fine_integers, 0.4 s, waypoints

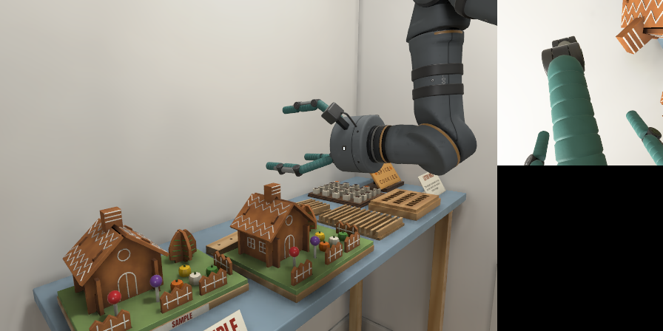R 611 32 285, 100 0 -7, -7 -1 -100, 128. Base. Camera 146 572 381, 72 -66 -19, -68 -73 -4
61067,3211,28490,-12680,12552,-11757,12800,0,0,0

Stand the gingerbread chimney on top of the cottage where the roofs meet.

done
